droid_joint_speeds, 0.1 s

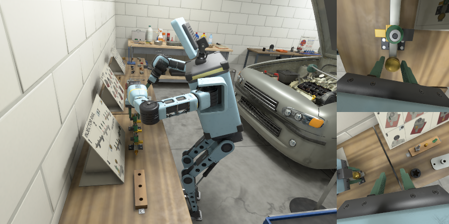R joints 116 25 -80 124 -112 101 93, 452 -62 196, 50 1 -87, 2 -100 0, 40. L joints 102 33 -81 103 -99 94 163, 485 130 72, 0 -1 -100, 100 6 0, 45. Torso joints 430. Base. Camera 224 1304 729, 3 -89 -45, -99 -8 8

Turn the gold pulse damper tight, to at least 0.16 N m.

[0.00, 0.00, 0.00, 0.00, 0.00, 0.00, 0.00, 0.64, 0.00, 0.00, 0.00, 0.00, 0.00, 0.00, 0.01, 0.96, 0.000, 0.000, 0.000, 0.00]
